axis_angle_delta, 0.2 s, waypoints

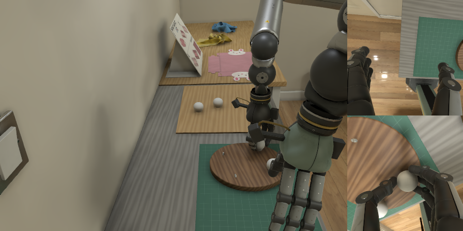R 463 -107 48, 1 1 -100, -54 -84 -1, 35, tips 0 -23 143, 23 15 144, 0 30 147, -23 20 145. L 485 346 221, 26 -1 -97, 0 -100 1, 126, tips 0 76 145, 23 -74 147, 0 -74 147, -23 -74 147. Base. Camera 599 802 617, 12 -88 -45, -99 -10 -7

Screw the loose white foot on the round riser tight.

right position: 0.1 -0.2 -0.1; rotation: 0.00 0.00 -1.00 29.5; gripper: 2.0; thumb: 0.0 1.7 -0.6; index: 0.0 0.1 0.0; middle: 0.0 -2.1 -0.5; ring: 0.0 -0.8 -0.2
left position: 0.0 0.0 0.0; rotation: 1.00 -0.07 0.07 0.1
base: 0.0 0.0 0.0
